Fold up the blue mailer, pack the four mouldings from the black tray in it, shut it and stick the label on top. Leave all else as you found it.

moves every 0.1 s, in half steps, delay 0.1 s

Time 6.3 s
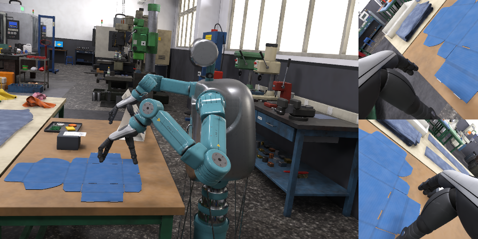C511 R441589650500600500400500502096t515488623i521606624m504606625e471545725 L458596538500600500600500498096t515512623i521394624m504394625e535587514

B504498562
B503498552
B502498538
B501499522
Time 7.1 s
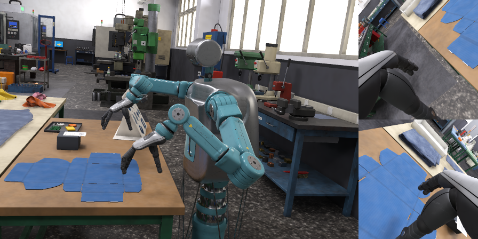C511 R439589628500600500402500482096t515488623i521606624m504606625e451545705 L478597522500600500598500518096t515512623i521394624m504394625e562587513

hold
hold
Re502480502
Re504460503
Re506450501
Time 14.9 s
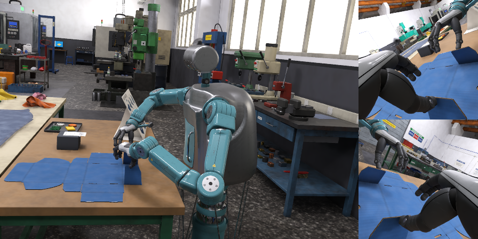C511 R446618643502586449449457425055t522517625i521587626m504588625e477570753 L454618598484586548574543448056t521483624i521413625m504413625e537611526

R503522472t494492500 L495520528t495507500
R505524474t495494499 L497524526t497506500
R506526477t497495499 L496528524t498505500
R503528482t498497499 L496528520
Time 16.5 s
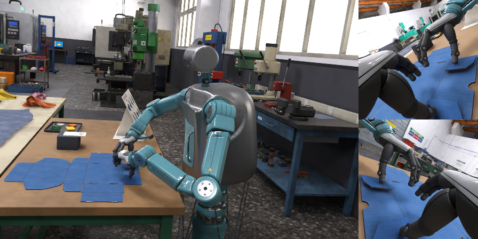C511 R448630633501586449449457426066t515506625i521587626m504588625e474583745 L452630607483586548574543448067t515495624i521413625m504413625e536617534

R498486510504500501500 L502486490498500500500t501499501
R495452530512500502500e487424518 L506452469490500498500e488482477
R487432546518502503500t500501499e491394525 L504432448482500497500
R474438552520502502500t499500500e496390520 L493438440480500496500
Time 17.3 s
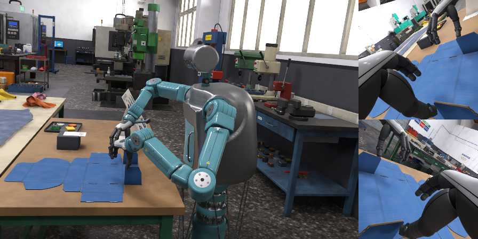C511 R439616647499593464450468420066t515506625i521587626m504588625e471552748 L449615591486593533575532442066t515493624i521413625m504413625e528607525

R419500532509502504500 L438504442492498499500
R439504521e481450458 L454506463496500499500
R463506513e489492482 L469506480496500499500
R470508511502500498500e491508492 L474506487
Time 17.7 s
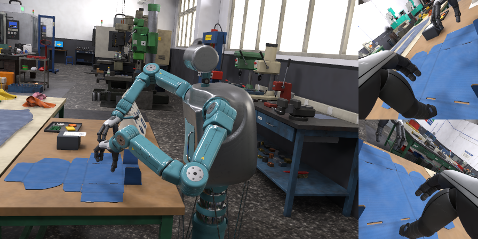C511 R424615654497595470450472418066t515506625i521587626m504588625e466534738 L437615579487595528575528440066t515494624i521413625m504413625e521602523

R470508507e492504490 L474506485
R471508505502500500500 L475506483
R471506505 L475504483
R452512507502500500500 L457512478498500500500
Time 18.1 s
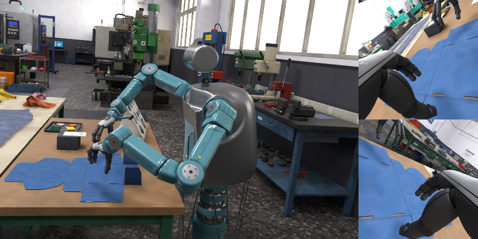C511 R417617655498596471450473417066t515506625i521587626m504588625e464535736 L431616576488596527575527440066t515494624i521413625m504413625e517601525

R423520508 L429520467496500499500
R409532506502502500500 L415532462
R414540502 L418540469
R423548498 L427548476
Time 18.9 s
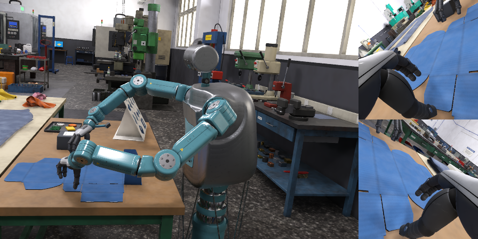C511 R388632656498596472450475417066t515507625i521587626m504588625e452551715 L404631565489596526575525439066t515494624i521413625m504413625e497597538

L500512500
hold
R500506500t500499500
Lt500500501
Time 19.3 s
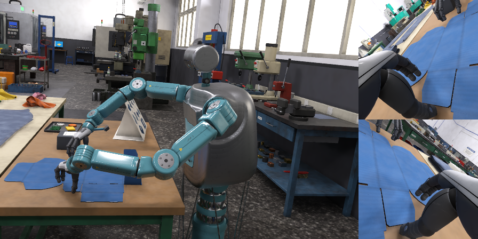C511 R388634656497596473450475417065t515507625i521587626m504588625e451554714 L404634565488596525575525439066t515494624i521413625m504413625e496597539

R501506494 L499504506
R503504484t500499500 L497504516
R504504478t500499500 L496504522
R504504480 L496504520
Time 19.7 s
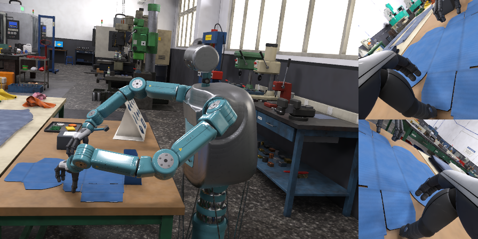C511 R388634654497596473450475417067t514506624i521587626m504588625e451553713 L403634567488596525575525439067t514495625i521413625m504413625e496597539

R505504487t501501500 L497504514
R504502491
R501500494t504504500 L499500506t504496500
R501498496t505505500 L499498506t504495500
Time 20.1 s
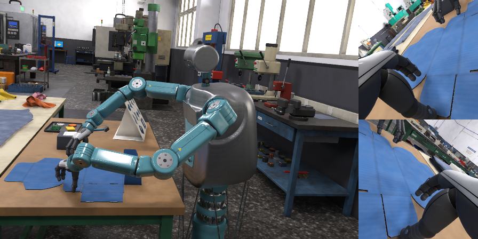C511 R388634652497596474450476417069t512503624i521587626m504588625e451553712 L403634568488596524575525439069t513497624i521413625m504413625e496598540

R501492496 L499494504t504495500
R501486496t505506501 L501486506t505494500
R503482494t506507501 L501480506t505493500
R503480492 L499480508
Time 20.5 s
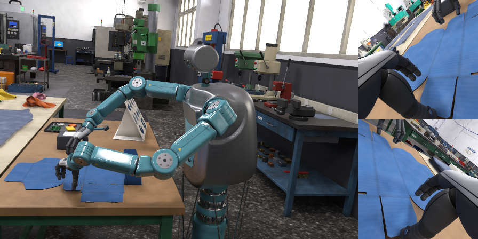C511 R388632652497596473450475417070t513503624i521587626m504588625e451552713 L403632569488596524575525439070t513497624i521413625m504413625e496597540

R501480492t507509501 L498480510t506492500
R502478490 L498480510t506491501
R505476487t507510501 L498478512t507490501
R505474483t507511501 L499476516t507490501
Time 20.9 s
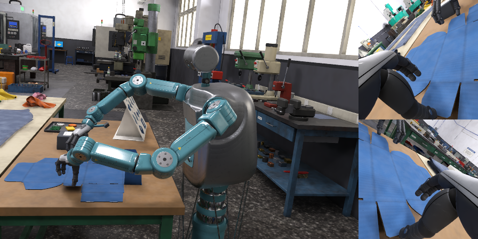C511 R388629652497596473450475417069t514503624i521587626m504588625e451549713 L403629569488596524575525439069t513497624i521413625m504413625e495596539

R506474481494502499500t507511500 L498474520506500501500t507489501
R506476479488502498500t507512500 L498474520512500502500
R504476476482500497500t508513500 L496476524518498503500t508488500
R505478472481500494500t508514500 L495480528520498504500
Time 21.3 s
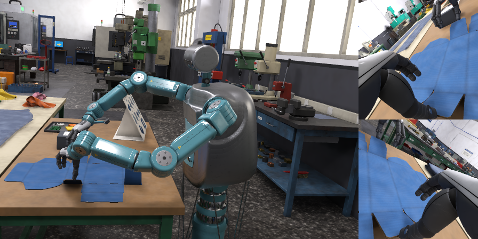C511 R389622649497595470450472418070t513502624i521587626m504588625e452545713 L402622572487595528575528440069t513496624i521413625m504413625e494595539

R506484469479502494500 L494486531520500502500t508487500
R507490465478502496500t509515500 L495492536520500502500t508487500
R509498463478500496500t508515500 L493498539522500504500t508488500
R510506459476500496500t507513500 L493506539524498504500
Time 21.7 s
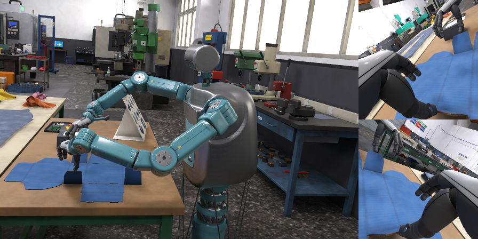C511 R390616644500591458449464422063t518509624i521587626m504588625e452546715 L402616577486591540574536444062t518490624i521413625m504413625e494595541

R506514458480502498500t501505501 L491514539518498503500t501497501
R503516462t497497501 L492518541t497504501
R505512462t495494501 L492512541t495506501
R509512463t495493500 L495514536t495506500
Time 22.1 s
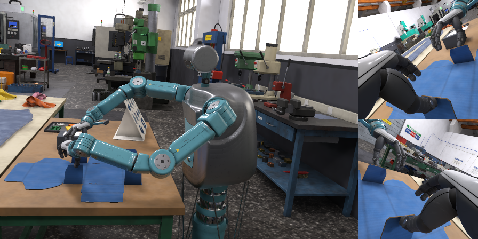C511 R391618635501586449448457426055t522517624i521587626m504588625e451552714 L400618586484586548574542448057t521484625i521413625m504413625e494599545

R506518467t495492500 L496520532502500500500t495507500
R505522470t496493500 L495522530t496506500
R505524474t497494500 L495524528t497506500
R504526476t497495500 L496526524
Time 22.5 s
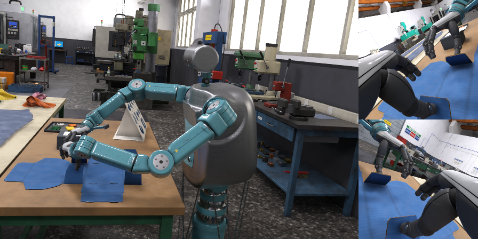C511 R393622628501586449448457426064t516508625i521587626m504588625e450555710 L399621593484586548574543448064t516492625i521413625m504413625e493600549

R502526480 L496526520t499503500
R503528484 L497528516
R502526488 L498526512
R502524490t500499500 L499524508
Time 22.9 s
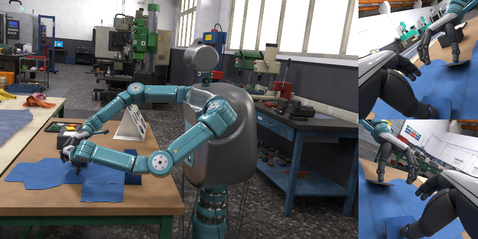C511 R393627624501586449448457426067t514505625i521587626m504588625e450560707 L398627597484586548574543448067t514495625i521413625m504413625e492602552

R501516494 L499516506
Rt501500500 Lt500500499
Rt502501499
Lt501499499
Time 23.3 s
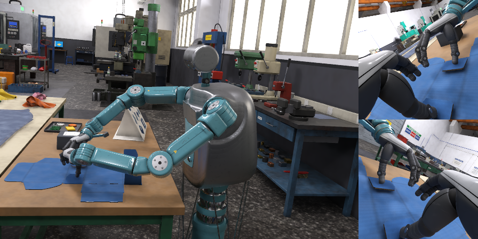C511 R394630623501586449448457426068t513504625i521587626m504588625e450563705 L398630598484586548574543448068t514495625i521413625m504413625e492603554

Lt501499500
Rt501501500
R499496504 L500494498
R496470520506500501500 L506464487492500499500t501499500
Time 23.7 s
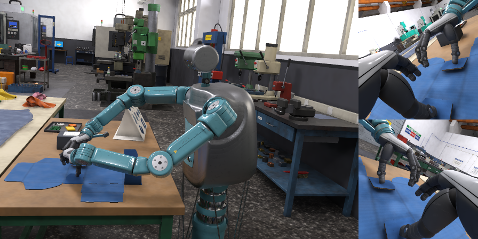C511 R394630623501586449448457426067t515505624i521587626m504588625e450563705 L398630598484586548574543448067t515494624i521413625m504413625e492603554

R493442537514500503500 L513432476484500497500t500496500i500504500m500503500
R496428546516500503500 L520422479480504498500t500494500i500506500m500505500
R499430549516500503500 L527434495480508498500m500505500
R499430551516500501500 L539460519478514498500t500495500m500501500
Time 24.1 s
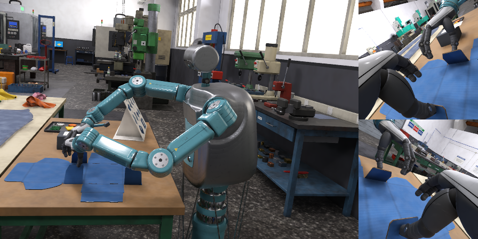C511 R393618631499590457449462423066t515506624i521587626m504588625e450550710 L401617594485591539573536442059t515490624i521417625m504416625e492599548

R499430549516500501500 L549482542476520498500t501488500i500507500m500503500
R506426546512498502500 L556500559476524498500t500499500i500501500m500501500
R511428539506498501500 L556512569478526496500i500499500
R510454524 L547522578482526497500
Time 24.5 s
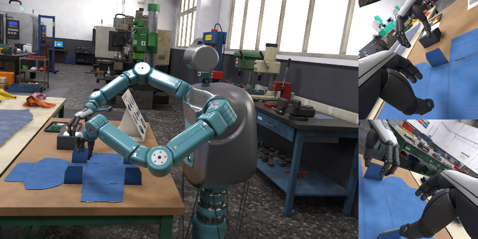C511 R393603642498594465450469420066t515506624i521587626m504588625e455533714 L412614603491597524564524427049t515484624i521421625m504419625e492597546

R502484509502500498500 L534526580482522497500t500503500
L521530583484518497500
L511534585486516497500
L498540589488512498500
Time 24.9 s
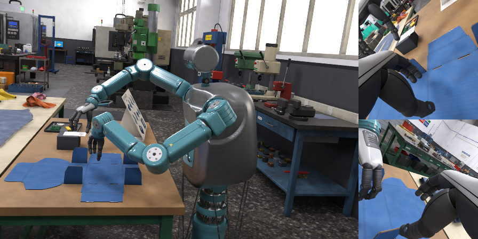C511 R394599644498594466449470419066t515506624i521587626m504588625e457528716 L419620619496599512553513416054t515487624i521419625m504419625e488597553

L485544591488508498500
R500500500 L481546592488506498500e469476580
L482542586490504498500e470466572
L488526555494502501500e481474545
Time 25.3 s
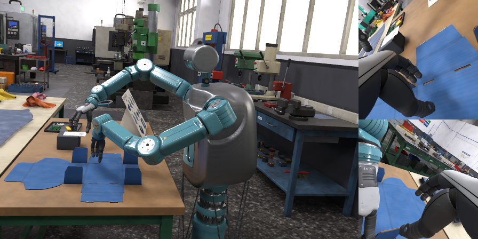C511 R394599644498594466449470419066t515506624i521587626m504588625e457528716 L416629638499600504547503412054t515488624i521419625m504419625e482594569

hold
hold
hold
hold
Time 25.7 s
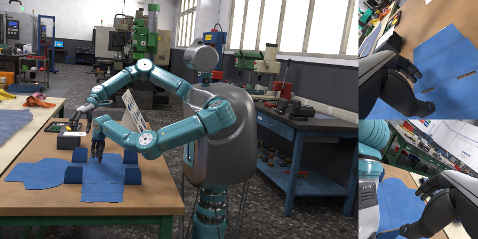C511 R394599644498594466449470419066t515506624i521587626m504588625e457528716 L415631643499600502547502412054t515488624i521419625m504419625e480591575

R502500498498500500500
R503498494494502497500
R506498489491504492500
R511496484486506485500
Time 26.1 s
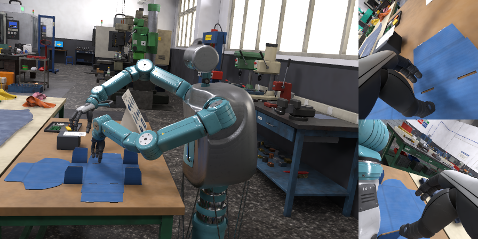C511 R395599643499593464448469421066t515506624i521587626m504588625e457528716 L415631643499600502547502412054t515488624i521419625m504419625e480591575

R514492478481508480500
R515490474476512477500
R518486471471514472500
R518480469467514468500
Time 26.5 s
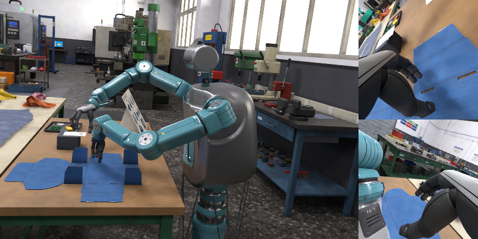C511 R398596638510586450438466430066t515506624i521587626m504588625e456531718 L415631643499600502547502412054t515488624i521419625m504419625e480591575

R516474468462516463500
R514468468459518458500e498522512
R513462472456520453500e499522514
R511456472451522446500e499526516
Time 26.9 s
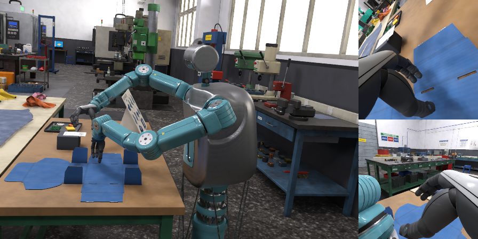C511 R402591631523567430423468445066t515506624i521587626m504588625e456536721 L415631643499600502547502412054t515488624i521419625m504419625e480591575

R511454472448522440500
R509450473447520433500
R504446480446520429500
R500446490443520422500
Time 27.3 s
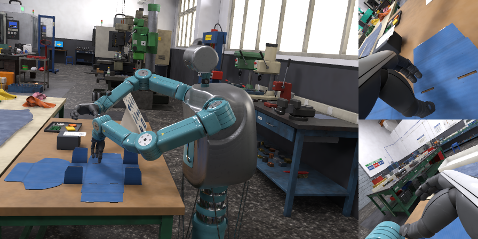C511 R404577623530518406405495469066t515506624i521587626m504588625e456542724 L415631643499600502547502412054t515488624i521419625m504419625e480591575

R492450499442518418500e505532519
R486454508440516416500
R485460516439516413500
R483468523439514409500
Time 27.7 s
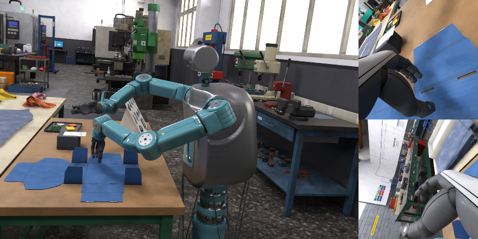C511 R402565624511463408413541473066t515506624i521587626m504588625e457549728 L415631643499600502547502412054t515488624i521419625m504419625e480591575

R482476529438510407500e512534525
R484484532438506407500e514536525
R488494532438504407500e516534525
R494502533436504407500e518532526
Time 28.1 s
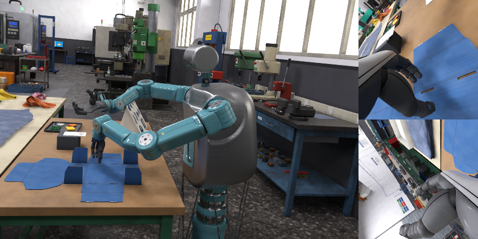C511 R397559631467433433451572451066t515506624i521587626m504588625e459556734 L415631643499600502547502412054t515488624i521419625m504419625e480591575

R502508531436502407500e519528528
R499514536439502409500e520526526
R473528556444514416500e522522526
R451542578449526422500e520520522
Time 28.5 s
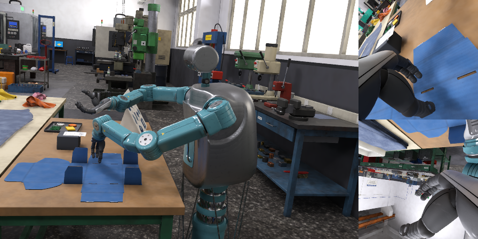C511 R394562640423447464497560420066t515506624i521587626m504588625e463562739 L415632643499600502547502412054t515488624i521419625m504419625e480591575

R449552588451532424500e520512524
R460560586453532424500e520510524
R473562580453532426500e520508522
R486564575454532428500e521508520
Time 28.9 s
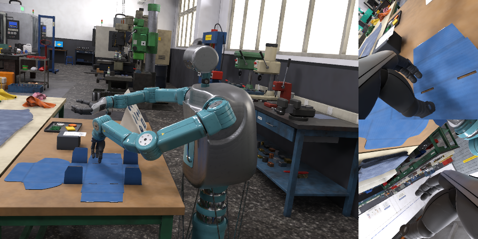C511 R383575659400492496501527404066t515506624i521587626m504588625e468565744 L415632643499600502547502412054t515488624i521419625m504419625e480591575

R497564569453532432500e521506520
R508562558455530435500e521506520
R517558550457528437500e519504518
R525550543458526439500e521502518
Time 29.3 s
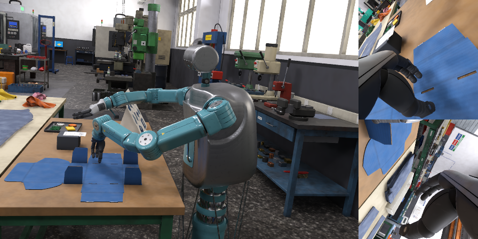C511 R384590674410542513484496401066t515506624i521587626m504588625e472567749 L415632643499600502547502412054t515488624i521419625m504419625e480591575

R530544536460524442500e519502516
R533538529462522444500e517502515
R537530521465522449500e517502515
R538522515466520451500e516500513
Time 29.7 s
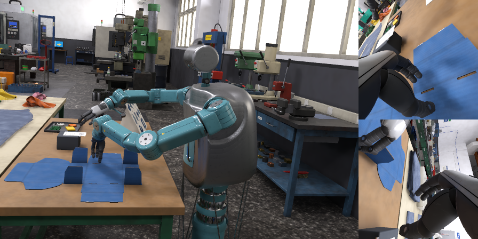C511 R392601681438578508462479410066t515506624i521587626m504588625e476567752 L415632643499600502547502412054t515488624i521419625m504419625e480591575

R539516511468518455500e514498511
R537512509471516458500e514500511
R534506504472512462500
R530502502476510467500
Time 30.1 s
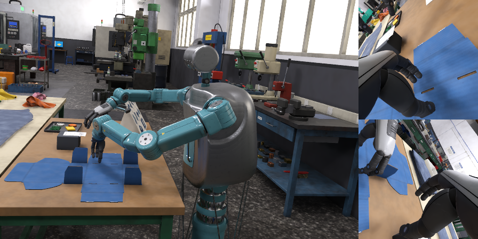C511 R401604682466594495444475421066t515506624i521587626m504588625e480567755 L415631643499600502547502412054t515488624i521419625m504419625e480591575

R528498501479510470500
R524498500480508474500
R520496502484508479500
R516496501487506481500
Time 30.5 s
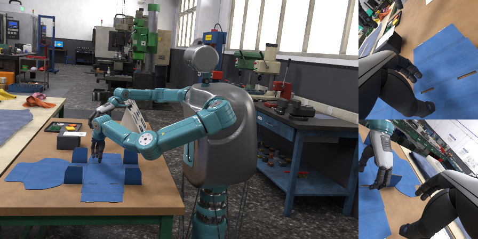C511 R407604682486597481434476429066t515506624i521587626m504588625e482566757 L415631643499600502547502412054t515488624i521419625m504419625e480591575

R513496498490504486500
R508498499494502491500
R506498499495502495500
hold
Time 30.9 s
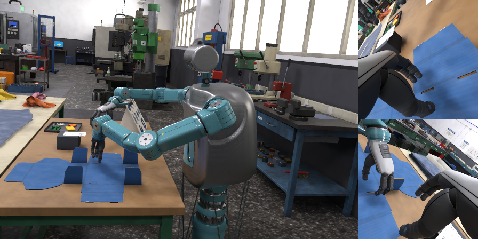C511 R410603682494597475429478433066t515506624i521587626m504588625e483566758 L415631643499600502547502412054t515488624i521419625m504419625e480591575

hold
hold
R499538506
R498576512
R497594514
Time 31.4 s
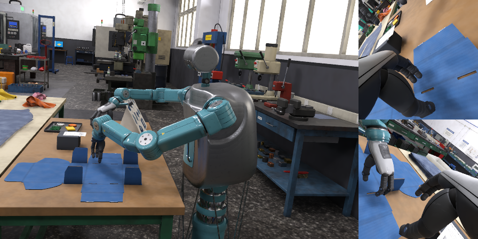C511 R410606682494596474429478433066t515506624i521587626m504588625e484567758 L415631643499600502547502412054t515488624i521419625m504419625e480591575

R498592510
R499592506
R499588504
R500564502
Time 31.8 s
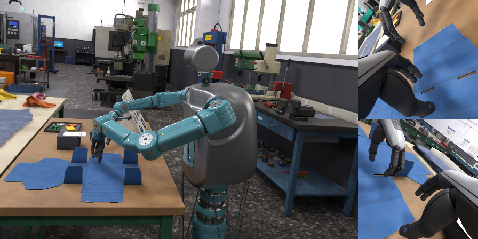C511 R410626684494596474429478433066t515506624i521587626m504588625e485573757 L415631643499600502547502412054t515488624i521419625m504419625e480591575

R500536500
R500514502
hold
Rt499500501
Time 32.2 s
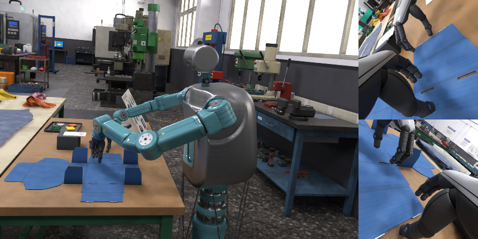C511 R410635685494596474429478433066t516506624i521587626m504588625e484577756 L415631643499600502547502412054t515488624i521419625m504419625e480591575

hold
L500504500
L498518502e498498498
R500504498 L498532502e498496498
R502504488t498499500 L498532500e498498498
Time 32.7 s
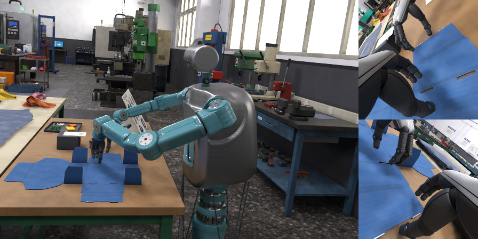C511 R410635685494596474429478433065t516507625i521587626m504588625e484577756 L415633643499600502547502412054t515488624i521419625m504419625e480591575

R504504480 L500526500e500500498
R504504478 L500520498
R503504482
R502502488t502500500 Lt500499501
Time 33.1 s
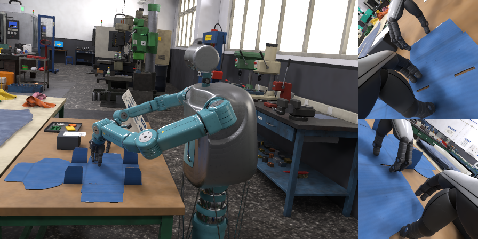C511 R410635682494597475429478433066t513506625i521587626m504588625e483577755 L415636643498600502547502412055t515489624i521419625m504419625e479590575

R501500492
R499498496t505502500 Lt500498501
R499494496t506502500
R499488496t506503500
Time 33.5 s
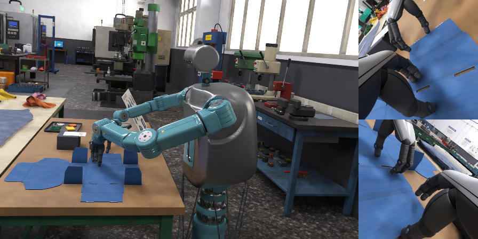C511 R411634681494597475429478433068t511504624i521587626m504588625e483577755 L415636643499600501547501412055t515489624i521419625m504419625e479589575

R501482496t507503500
R501480494t508504500
R499478492 Lt500498501
R500478490t509505500
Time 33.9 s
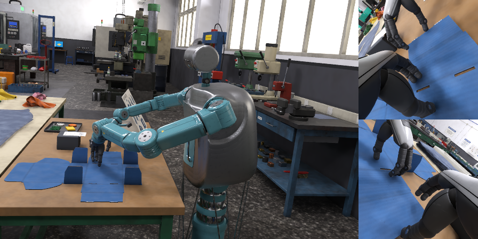C511 R411632681494597475429478433068t512504624i521587626m504588625e483576755 L415636643499600501547501412055t515489624i521419625m504419625e479589575

R502476488 Lt500497500
R503474486t510506501
R501472482t511506501
R502472476
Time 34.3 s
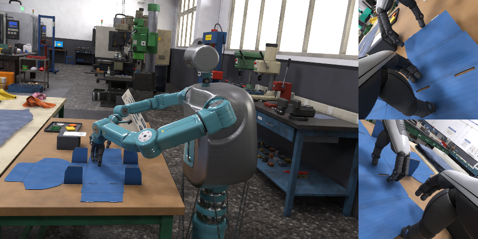C511 R411627680494597475429478433067t512505624i521587626m504588625e483575755 L415636643499600501547501412055t515489625i521419625m504419625e479589575

R505474472t511507501
R506476467
R501476472t497499500 Lt500497500
R503480472t493496500
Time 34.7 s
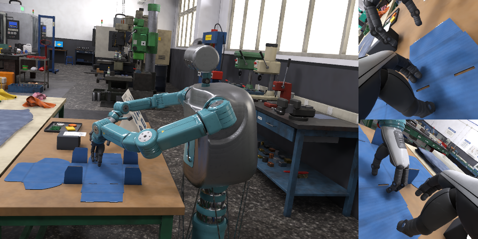C511 R412621674494597475429478433062t523510625i521587626m504588625e481574754 L415636643499600501547501412054t515488624i521419625m504418625e479589575

R503484472
R501490482t496498500
Lt500497501
R498502500
